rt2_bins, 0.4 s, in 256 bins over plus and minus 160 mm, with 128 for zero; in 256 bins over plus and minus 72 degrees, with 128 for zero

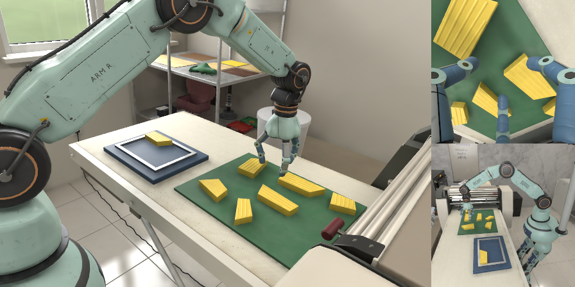R 568 -179 65, 1 0 -100, 21 -98 0, 73, tips 0 -45 147, 39 22 147, -39 22 147. Base. Camera -151 -505 495, 71 55 -44, 62 -78 4

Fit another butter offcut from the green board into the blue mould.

0 133 96 123 129 129 103 123 128 128 128 128 128 128 128 128 128 128 128 128
